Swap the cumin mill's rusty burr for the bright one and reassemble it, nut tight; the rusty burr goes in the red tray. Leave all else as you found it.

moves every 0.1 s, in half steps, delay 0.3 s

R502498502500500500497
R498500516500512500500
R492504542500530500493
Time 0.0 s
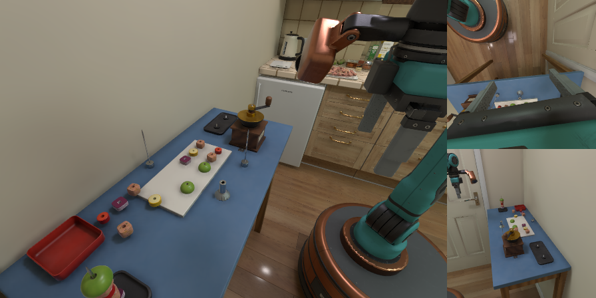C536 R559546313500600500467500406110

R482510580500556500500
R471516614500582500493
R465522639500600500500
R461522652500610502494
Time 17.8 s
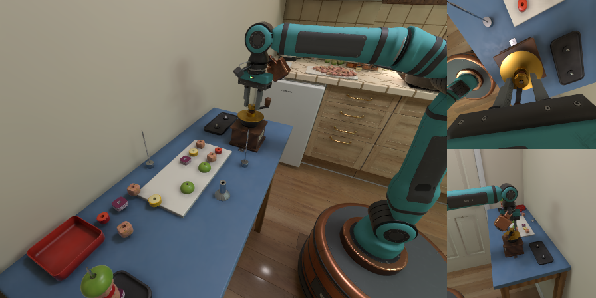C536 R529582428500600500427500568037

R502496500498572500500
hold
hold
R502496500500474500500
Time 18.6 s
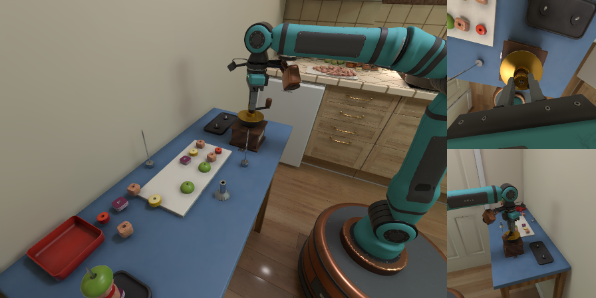C536 R529582428500600500494500600027

R502496500500360500500
R502496500500360500500
R502496500500358500500
R502496500500358500500
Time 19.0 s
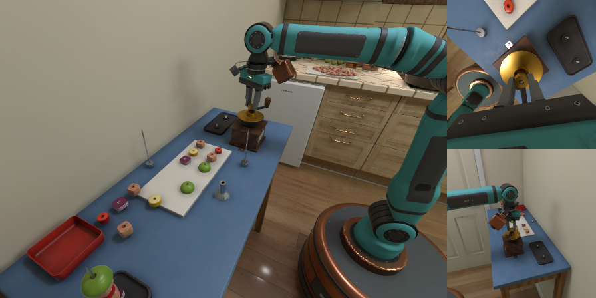C536 R529582428500600500430500571027

R502496500500358500500
R502496500500360500500
R502496500500360500500
R502496500500358500500
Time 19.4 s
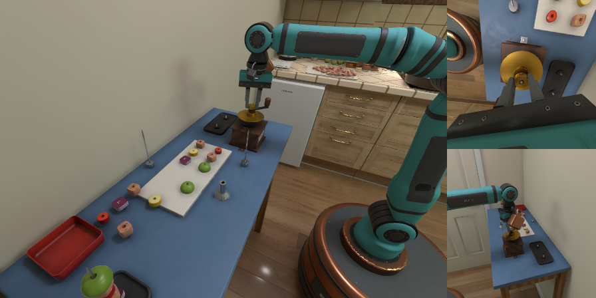C536 R529582428500600500400500499027

R502496500500358500500
R502496500500358500500
R502496500500360500500
R502496500500360500500
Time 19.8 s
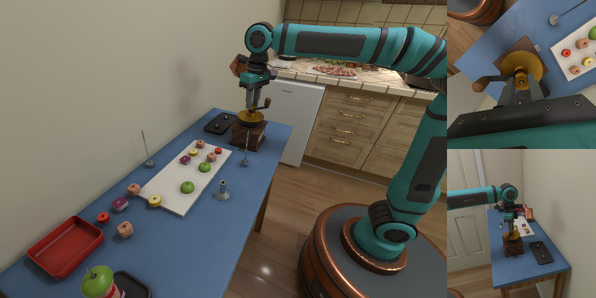C536 R529581428500600500431500427027

R502496500500360500500
R502496500500358500500
R502496500500358500500
R502496500500358500500
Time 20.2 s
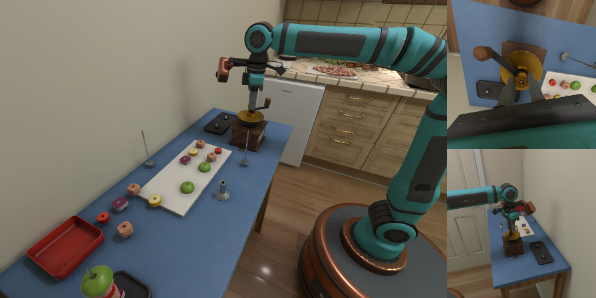C536 R529581428500600500504500400027

R502496500500358500500
R502496500500360500500
R502496500500360500500
R502496500500360500500
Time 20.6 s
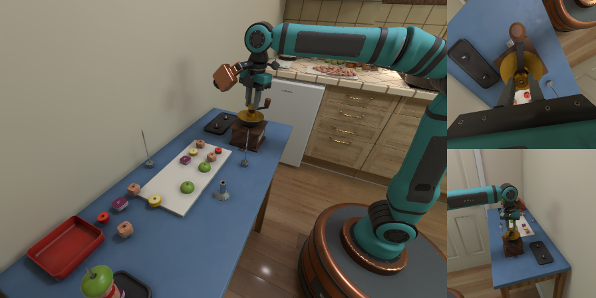C536 R529581428500600500575500434027

R502496500500358500500
R502496500500358500500
R502496500500358500500
R502496500500366500500
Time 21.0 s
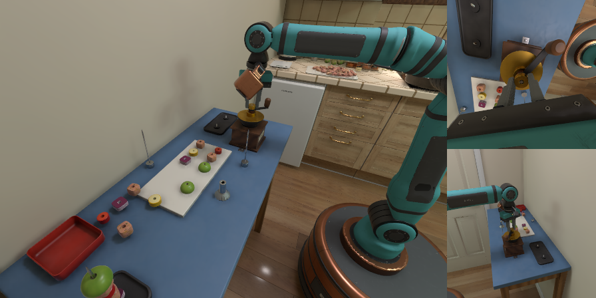C536 R529581428500600500600500508027

R502496500500404500500
R502496500500446500500
hold
hold
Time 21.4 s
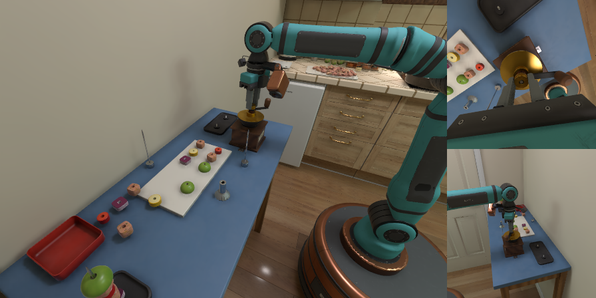C536 R529581428500600500565500576027

hold
hold
R502498500500500500510
hold
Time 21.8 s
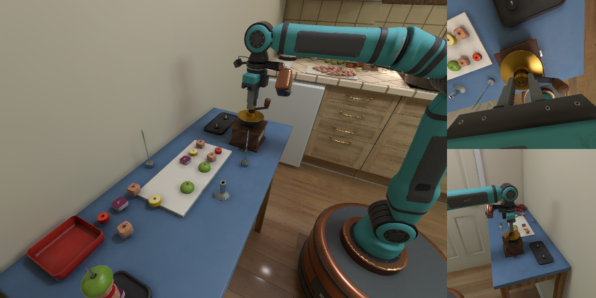C536 R529581428500600500553500585027

hold
hold
R502498500500526500500
R502496500500570500500
R502496500500612500500
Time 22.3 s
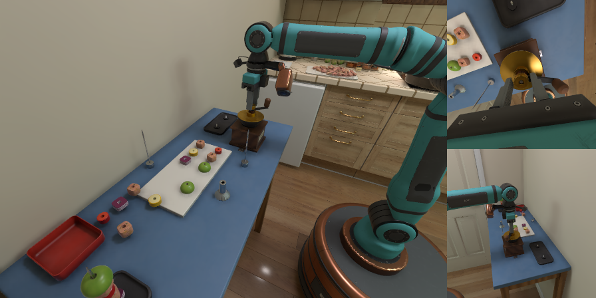C536 R529581428500600500553500585037

R502498498500636500500
R502498498500644500500
R502498500500646502500
R502498500500646502500
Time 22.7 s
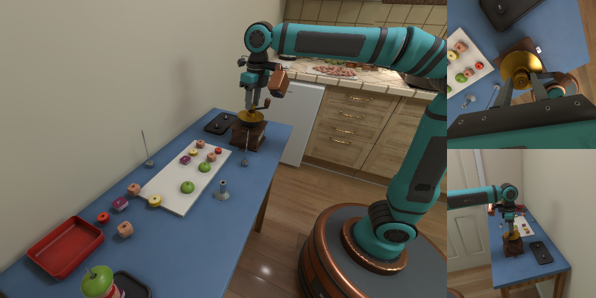C536 R529581428500600500576500565037

R504498499500646502500
R504498499500646500500
R502498500500646500500
R502498500500646500500
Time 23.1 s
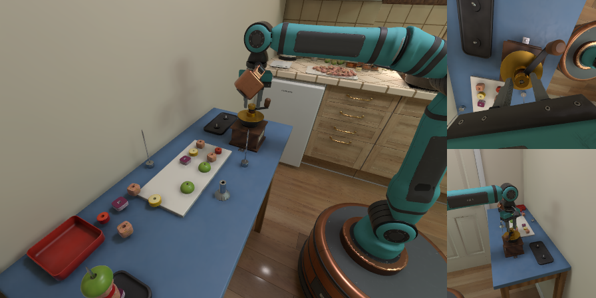C536 R529581428500600500599500489037

R502498498502646502500
R502496498502648502500
R502496498502648500500
R502496500500646500500
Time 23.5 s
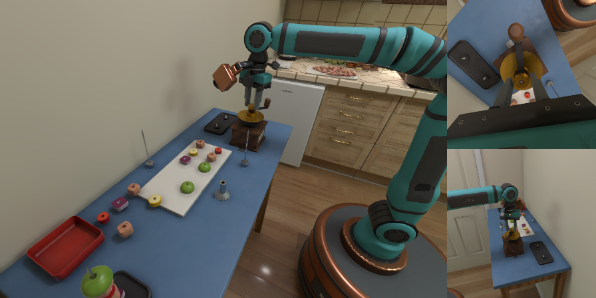C536 R529581428500600499559499419037

R502498500500646500500
R502498500500646500500
R502498500502646500500
R502498500502646500500
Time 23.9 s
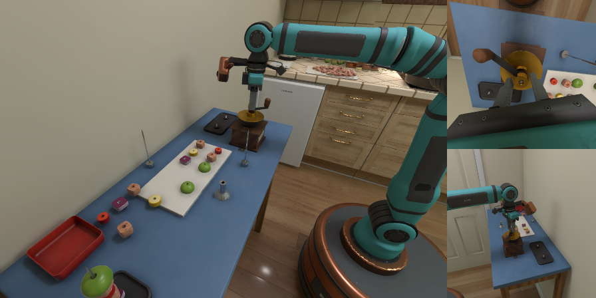C536 R529581428500600500479500402037

R502498500502646500500
R502498498500648500500
R502498498500648500500
R502498500500646500500
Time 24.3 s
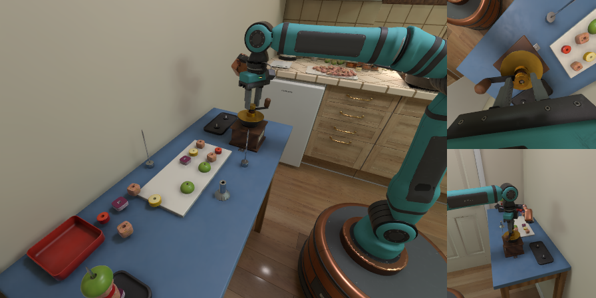C536 R529581428500600500414500449037

R502496500500646500500
R502496500500646500500
R502498500500646500500
R502498500500646498500
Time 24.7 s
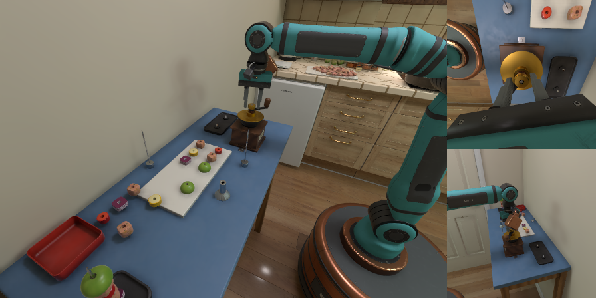C536 R529581428500600500405500530037

R502498500498646498500
R502498500498622500463
R502498500500578500500
R502498500500536500500
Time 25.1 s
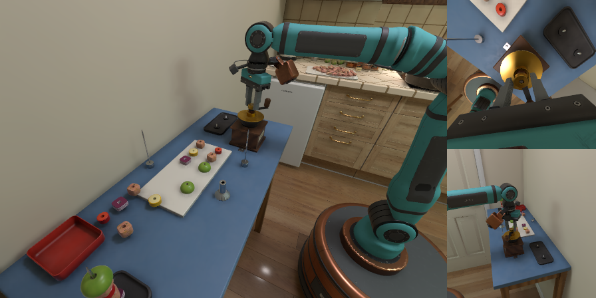C536 R529581428500600500457499591037

hold
R502498500500478500500
R502498500500430500500
R502498500500388500500
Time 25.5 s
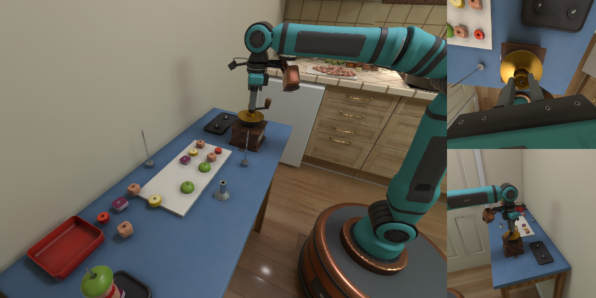C536 R529581428500600500510500599027

R502498500500364500500
R502498500500356500500
R502498500500354500500
R502498500500354500500
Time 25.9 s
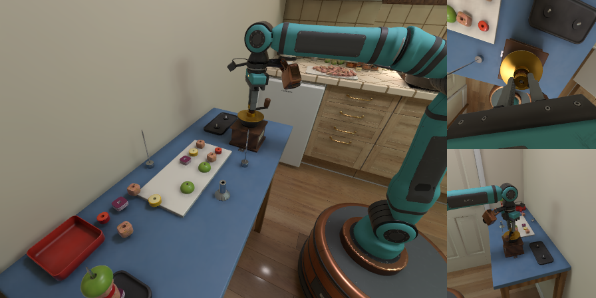C536 R529581428500600500481500598027

R502498500500354500500
R502498500500354500500
R502498500500354500500
R502498500500354500500
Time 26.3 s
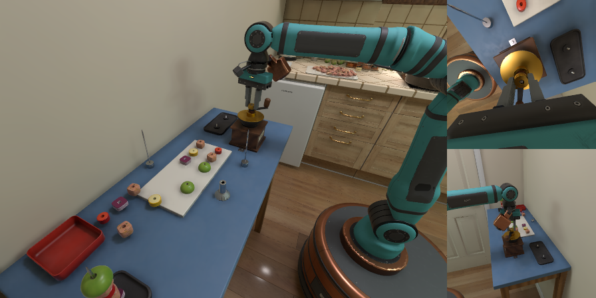C536 R529581428500600500416500554027

R502498500500352500500
R502498500500352500500
R502498500500352500500
R502498500500354500500
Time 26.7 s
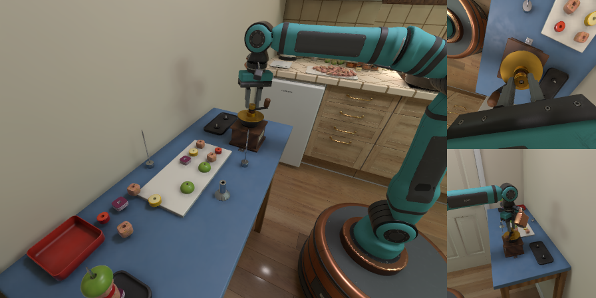C536 R529581428500600500403500474027

R502498500500354500500
R502498500500354500500
R502498500500354500500
R502498500500354500500
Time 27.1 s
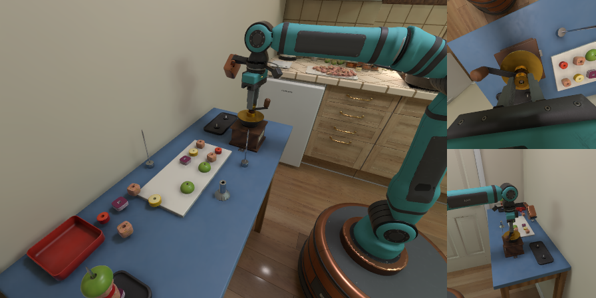C536 R529581428500600500455500411027

R502498500500354500500
R502498500500352500500
R502498500500352500500
R502498500500352500500
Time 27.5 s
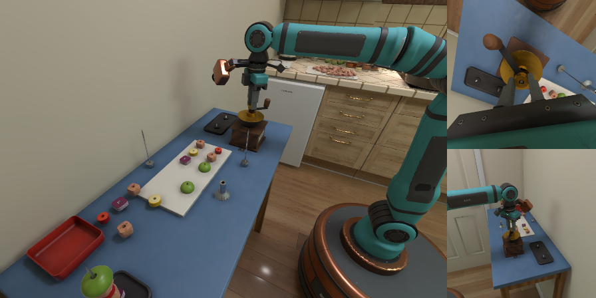C536 R529581428500600500535500406027

R502498500500354500500
R502498500500354500500
R502498500500354500500
R502498500500354500500
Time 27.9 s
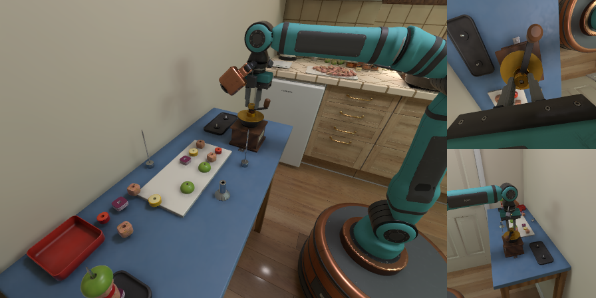C536 R529581428500600500593500464027

R502498500500354500500
R502498500500378500500
R502498500500422500500
hold
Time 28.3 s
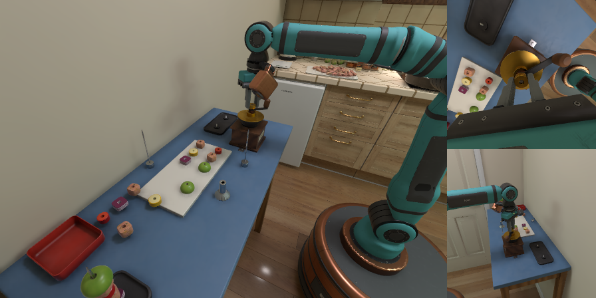C536 R529581428500600500590500544027

hold
hold
hold
R502498500500500500510
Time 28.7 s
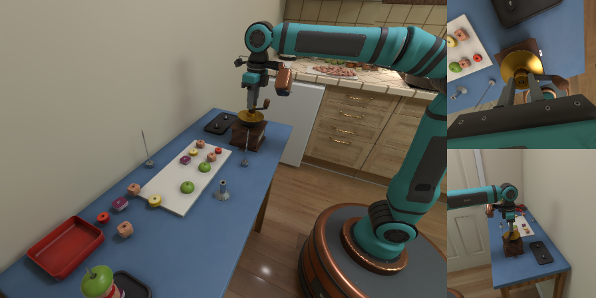C536 R529581428500600500554500584027

hold
hold
hold
R502496500500506500500
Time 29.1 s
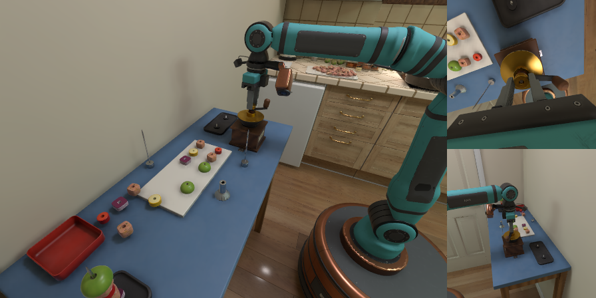C536 R529581428500600500554500584037

R502496500500544500500
R502498500500590500500
R502498500500624500500
R502498498500640500500
R502498498500644500500
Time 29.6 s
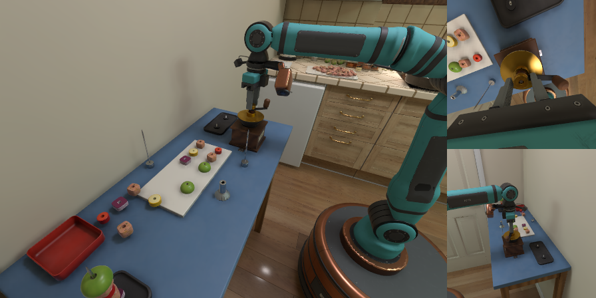C536 R529581428500600500555500583037

R502498500500646502500
R502498500500644502500
R502498500500644502500
R504496499500644500500
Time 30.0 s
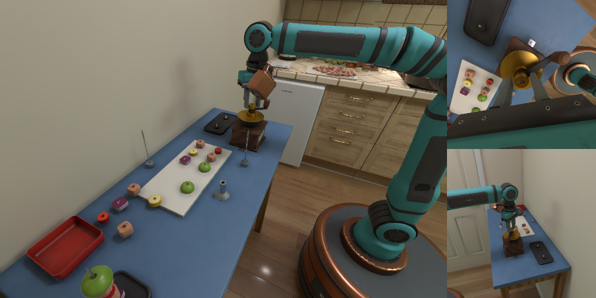C536 R529581428500600500598500521037

R502498500500646500500
R502498500500646500500
R502498498502644500500
R502498498502644500500
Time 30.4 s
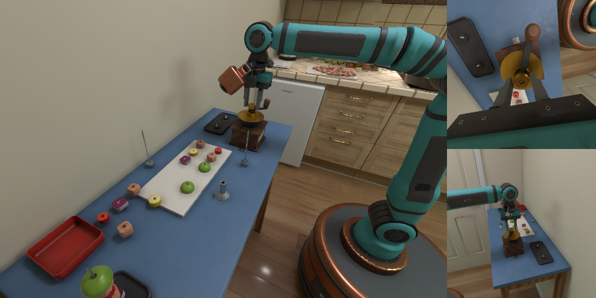C536 R529581428500600500582500443037

R502496498502644500500
R502496500500644502500
R502496500500644502500
R502498500500646500500
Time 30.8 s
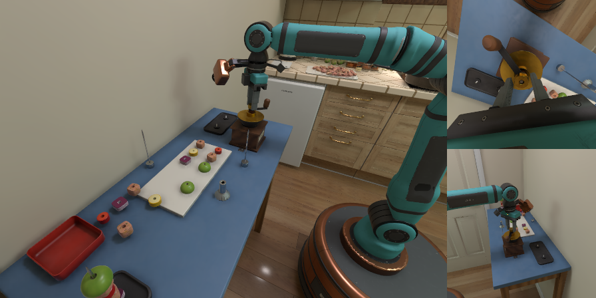C536 R529581428500600500514500401037

R502498500500646500500
R502498500500646498500
R502498500502644498500
R502498500502644498500
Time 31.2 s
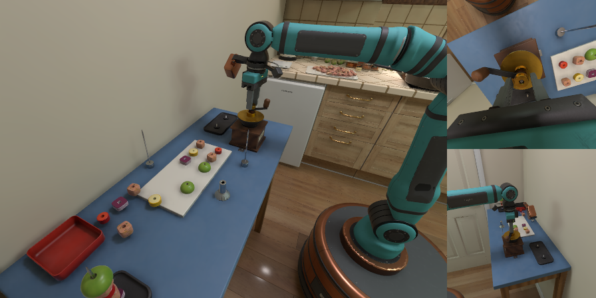C536 R529581428499600499437499422037

R502498498502644500500
R502498498500644500500
R502496500500638500463
R502498500500600500500
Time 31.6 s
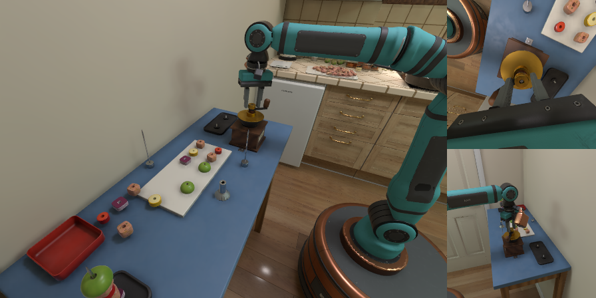C536 R529581428500600500400500494037

hold
hold
R502498500500496500500
R502498500500454500500
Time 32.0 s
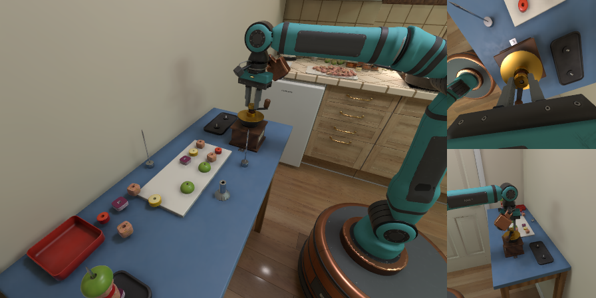C536 R529581428500600500424500565027

R502496500500410500500
R502496500500376500500
R502496500500362500500
R502496500500358500500
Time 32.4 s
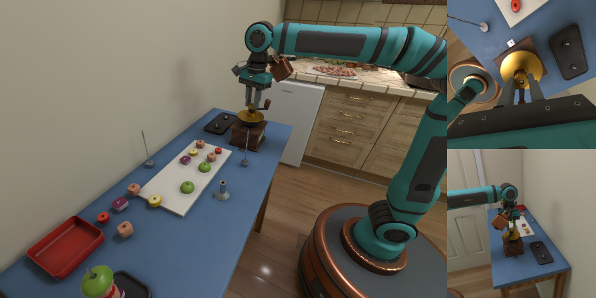C536 R529581428500600500425500566027

R502496500500356500500
R502496500500354500500
R502496500500354500500
R502496500500354500500
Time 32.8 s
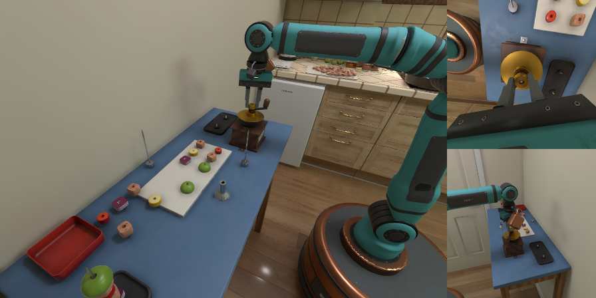C536 R529581428500600500400500499027

R502494500500356500500
R502494500500356500500
R502494500500356500500
R502494500500356500500
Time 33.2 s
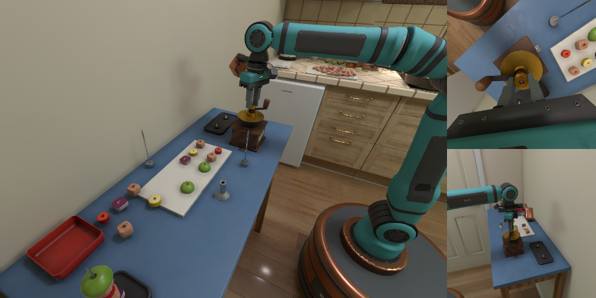C536 R529581428500600500433500426027

R502494500500354500500
R502494500500354500500
R502494500500354500500
R502494500500356500500
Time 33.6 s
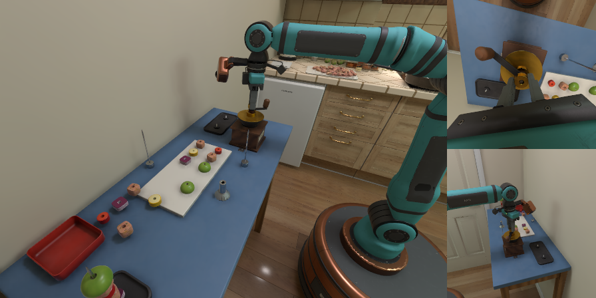C536 R529581428500600500498500400027

R502494500500356500500
R502492500500356500500
R502492500500354500500
R502492500500354500500
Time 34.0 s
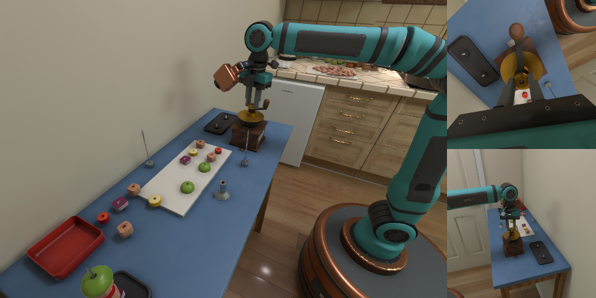C536 R529581428500600500579500438027

R502492500500354500500
R502492500500356500500
R502492500500364500500
R502498500500402498500
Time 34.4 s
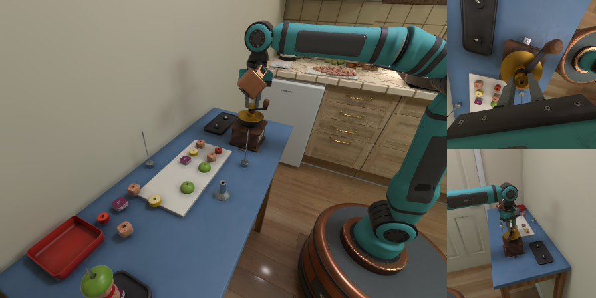C536 R529581428500600500599500516027

R502500498500446498500
R502498498
R502498498500494500500
hold
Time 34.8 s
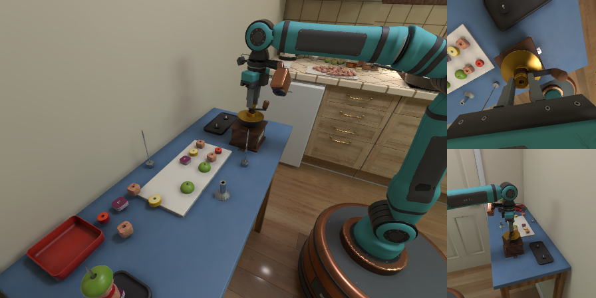C536 R529580428499600500561500580027

R502498500
hold
R502486500
R502468500
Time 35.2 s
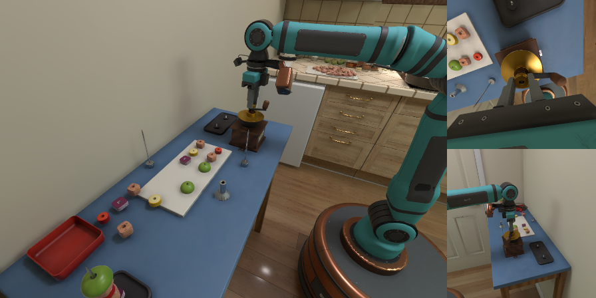C536 R529580428500600500553500585027

R505454495500502500500
R510454486500506500500
R519472467500516500500
R532502443500526500500
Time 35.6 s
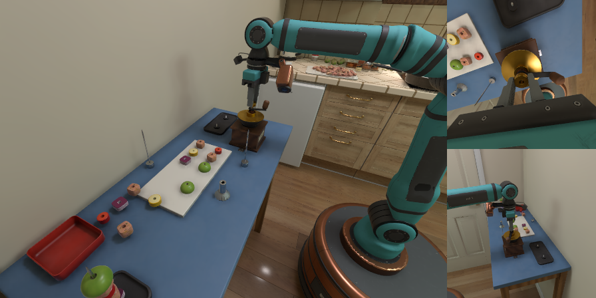C536 R529578428500600500553500585027

R546538416500542500500
R557568398500558500500
R560594390500572502500
R560614392498580502500
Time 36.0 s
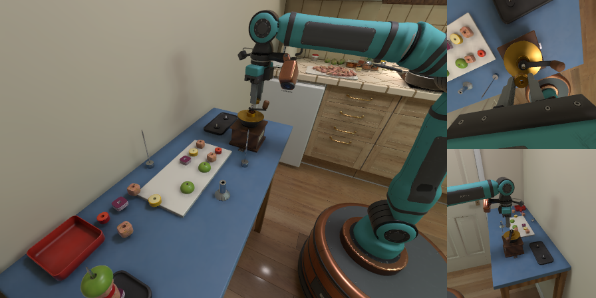C536 R532575422500600500561500579027

R554628405498580500500
R545640422498576500500
R532638443498566500500
R521624464498550500500
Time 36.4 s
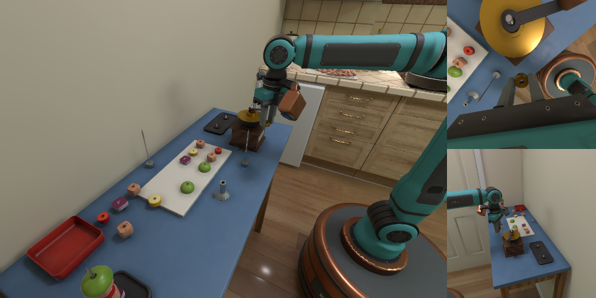C536 R541590405500600501587500549027

R511596482498532500500
R507568493
R504540497
hold
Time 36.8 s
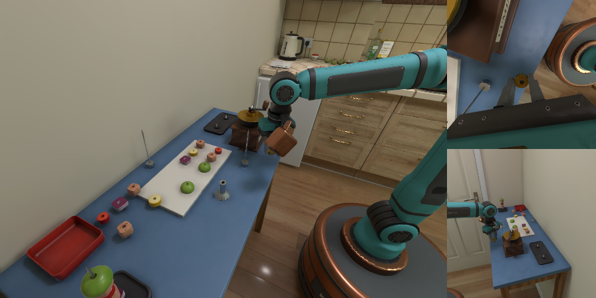C536 R546612395500600500599500515027

R502506500
hold
hold
R502500500500500500518
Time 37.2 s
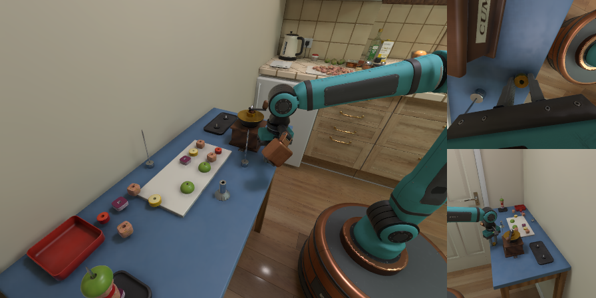C536 R547619395500600499599500511027

hold
hold
hold
R502492500500504502500
R500472502501516508500
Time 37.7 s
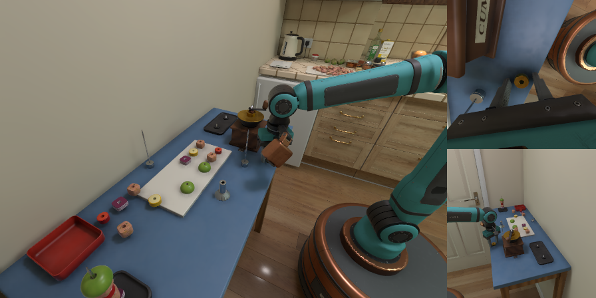C536 R547620395500600500599500511045

R498444502502532516500
R497414507500556528500
R496394511498578539500
R497388519493592546500
R498392525488596550503
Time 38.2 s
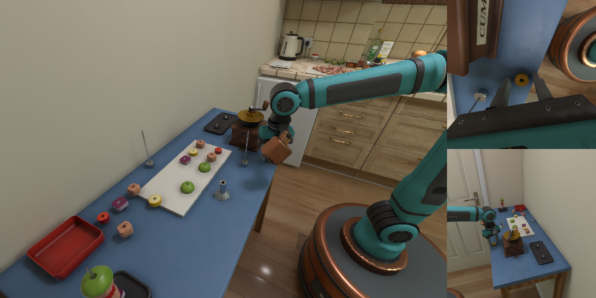C536 R546617395497600500600503504045

R501400530482596551500
R502406538478596554500
R507416547472594555500
R509424557466592558500
